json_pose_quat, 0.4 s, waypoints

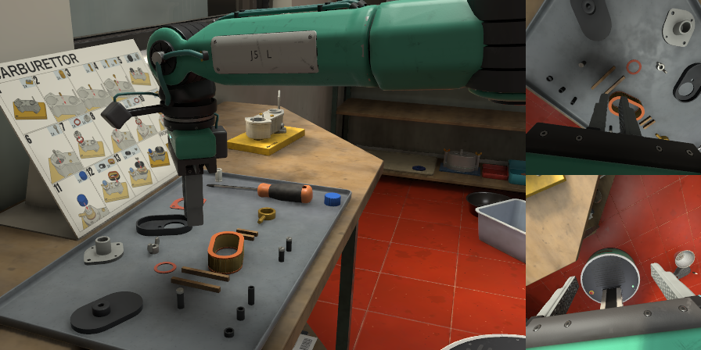R 487 -117 259, 0 0 -100, 0 -100 0, 110. L 414 688 103, 0 -1 -100, 79 -61 0, 17. Base. Camera -62 1171 404, 56 -75 -34, -80 -60 1
{"right": {"position": [0.487, -0.117, 0.259], "rotation": [0.001, 1.000, 0.000, -0.001], "gripper": 0.110}, "left": {"position": [0.414, 0.688, 0.103], "rotation": [0.003, 0.898, 0.439, -0.002], "gripper": 0.017}, "base": [0.000, 0.000, 0.000]}

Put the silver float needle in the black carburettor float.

{"right": {"position": [0.487, -0.116, 0.259]}, "left": {"position": [0.381, 0.750, 0.077], "rotation": [0.001, 0.859, 0.512, -0.001]}}
